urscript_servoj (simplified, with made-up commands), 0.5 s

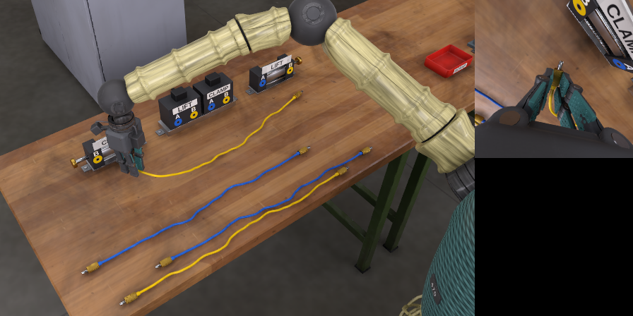R joints 125 32 34 72 -48 -71 42, 900 -368 71, -2 1 -100, -42 -91 0, 14. Torso joints 508. Camera 617 562 1069, 0 -69 -72, -100 -1 1
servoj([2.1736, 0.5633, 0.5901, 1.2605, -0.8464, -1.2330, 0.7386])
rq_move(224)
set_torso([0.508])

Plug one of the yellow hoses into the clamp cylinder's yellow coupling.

servoj([2.0827, 0.4485, 0.5566, 1.0665, -0.7441, -1.2335, 1.0859])
rq_move(255)
